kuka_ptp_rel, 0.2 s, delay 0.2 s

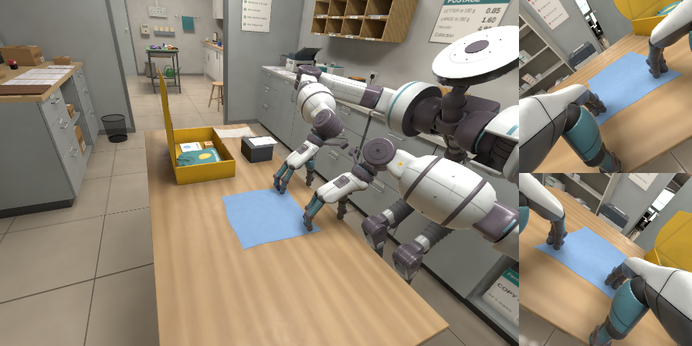R joints -42 134 75 120 58 -71 81, 720 -100 22, -2 0 -100, 100 3 -2, 101, tips 21 -3 153, 30 118 155, 6 120 154. L joints 112 45 -76 120 50 -87 70, 725 93 21, -1 0 -100, -100 3 1, 101, tips 21 2 153, 30 -118 155, 6 -120 155. Torso joints 287. Base. Camera 1177 534 525, -37 -77 -52, -92 39 7

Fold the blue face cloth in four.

R: PTP_REL {A1 0.10, A2 -0.09, A3 -0.14, A4 1.43, A5 -0.88, A6 -0.67, A7 1.23}
R: GRIP(97.0)
R: SET_thumb({thumb_x -0.1, thumb_y 1.7, thumb_z -0.1})
R: SET_index({index_x 0.1, index_y -1.1, index_z 0.0})
L: PTP_REL {A1 -0.42, A2 0.87, A3 0.16, A4 1.72, A5 -0.64, A6 -0.01, A7 0.79}
L: GRIP(95.6)
L: SET_thumb({thumb_x -0.1, thumb_y -2.1, thumb_z -0.1})
